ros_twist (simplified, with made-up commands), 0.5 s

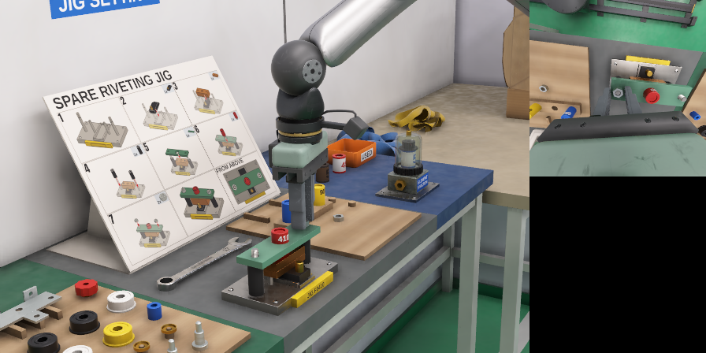R 455 431 86, 0 0 -100, -19 98 0, 25. Camera -113 1349 495, 54 -78 -30, -83 -56 -4

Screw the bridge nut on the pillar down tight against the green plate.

twist: {linear: {x: 0.000, y: 0.000, z: 0.000}, angular: {x: 0.00, y: 0.00, z: 0.09}}
gripper: {position: 0.004}
